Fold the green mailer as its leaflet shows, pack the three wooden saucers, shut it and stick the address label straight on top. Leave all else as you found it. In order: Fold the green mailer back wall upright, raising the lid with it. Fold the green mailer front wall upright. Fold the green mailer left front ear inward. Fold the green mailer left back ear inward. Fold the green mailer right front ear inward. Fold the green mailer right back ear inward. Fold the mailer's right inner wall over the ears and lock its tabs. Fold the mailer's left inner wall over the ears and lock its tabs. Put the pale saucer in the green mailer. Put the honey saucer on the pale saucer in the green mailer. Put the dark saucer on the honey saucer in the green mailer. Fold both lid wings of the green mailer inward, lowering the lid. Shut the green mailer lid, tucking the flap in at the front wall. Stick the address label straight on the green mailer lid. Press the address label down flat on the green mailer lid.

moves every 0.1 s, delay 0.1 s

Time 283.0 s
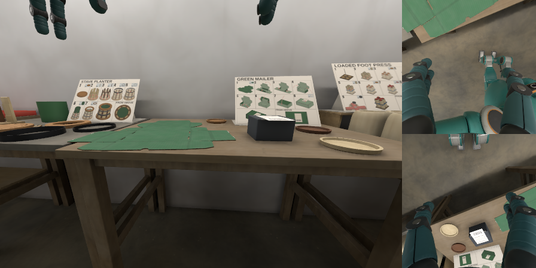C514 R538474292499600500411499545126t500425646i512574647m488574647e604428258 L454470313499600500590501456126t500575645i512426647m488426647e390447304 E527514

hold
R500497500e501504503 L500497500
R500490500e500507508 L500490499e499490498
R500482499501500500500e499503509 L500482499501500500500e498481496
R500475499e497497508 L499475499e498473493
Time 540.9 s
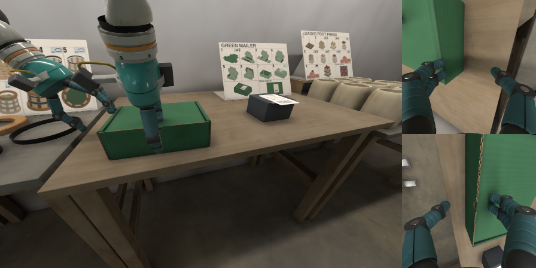C531 R479537314492595531470469590071t500456646i512544646m488544647e551456318 L431539336546588512414547480082t500549646i512449646m488451647e388477258 E485531

R500497502 Li500515501
R500488502i500493501
R502476498i500495500e503482498 L501502500i500515501
R506468493i500501500m500499500 L500492500i500513501m500501500
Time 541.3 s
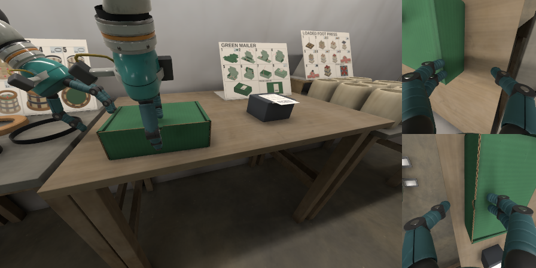C531 R479534314493595530470469590068t500456646i512539647m488543647e552455318 L431538336546588511414547480082t500549646i512450646m488451647e388477257 E485531

R518475499502500501500i500504499 L499479501499500504500t500498500i500505501m500502500
R534491510504499502500t500502500i500502500m500498500 L499469501t500499500i500498500
R545502518505499503500t500503500i500499500 L502473501498498502500i500497499m500502500
R549506521505499503500t500501500i500499500m500499500e555499496 L506484503496496503500t500501500i500500499m500501500
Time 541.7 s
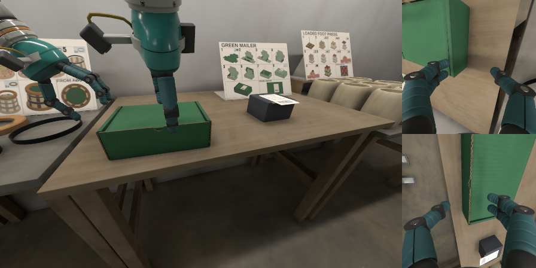C531 R490526316490594533470465589068t500457646i512541647m488542647e561448317 L431529336543590511413544479076t500548646i512457647m488453647e388473258 E485531

R548506523505499503500t500503500i500497500m500497500e555499492 L508493504495495504500t500495500m500504500
R547506523506500502500t500501500i500499500m500499500e554501489 L509496505495495504500t500498500i500501500m500501500
R547507523506500502500t500503500i500498500m500498500e552503485 L508498505495495503500t500489499i500508500m500508500
R547506524507500503500t500509499i500493499m500493499e553502480 L509497505496494503500t500497500i500505500m500505500
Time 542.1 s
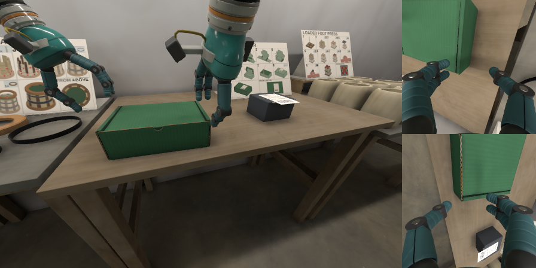C531 R510528326486590541471457585063t500459646i512539647m488540647e584448315 L434525338538592507413538470072t500546646i512458646m488456647e391469261 E485531

R547507524508500503500t500504500i500497500m500495500e550504477 L509499504495494503500t500496500i500505500m500505500
R547506524509500503500t500507499i500494499m500494499e546503474 L509498505495494504500t500495500i500503500m500505500
R548507523509501503500t500501500i500499500m500499500 L509500505495495504500t500495500i500504500m500505500
R547505523510501504500t500503500i500497500m500498500 L509498505495495503500t500495500i500505500m500505500
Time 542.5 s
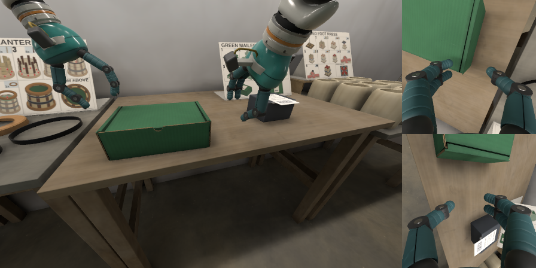C531 R530530337481584551473446579052t500466645i512534646m488535646e606449305 L438525340532595503414531460060t500539646i512464647m488462647e396467266 E485531

R548505521512501504500t500500501i500500501m500500501 L509497505495494503500t500495500i500505500m500505500
R549506519513501504500t500503500i500498500m500498500 L509498505495494504500t500495500i500505500m500505500
R550506515513501504500t500512498i500491499m500491499 L509498505496495504500t500495500i500505500m500505500
R551506512513501504500t500503500i500496500m500495500 L509498504496495503500t500495500i500505500m500505500
